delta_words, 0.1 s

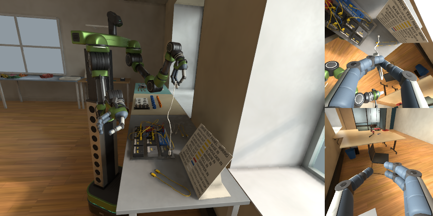R -214 312 602, -21 35 -92, -98 -9 19, 24, tips 0 -21 145, 12 20 146, -12 20 147. L 107 178 1031, -8 97 -21, 72 -9 -69, 0, tips 0 10 144, 12 2 140, -12 -14 146. Base. Camera 738, 2 32 95, 100 -5 0

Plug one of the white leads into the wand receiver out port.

R right 0 L right 0t500483492i500504497m500530483 B500500500
